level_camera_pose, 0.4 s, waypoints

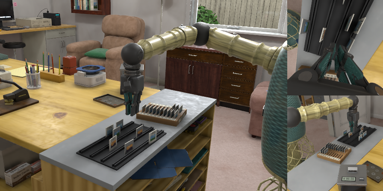R -33 445 1113, 2 100 0, -87 2 50, 10. Camera 550, 1 32 95, 100 -3 0
R492611528502600500413502550010

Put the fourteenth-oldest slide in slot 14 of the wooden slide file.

R479617514500600500415500552010
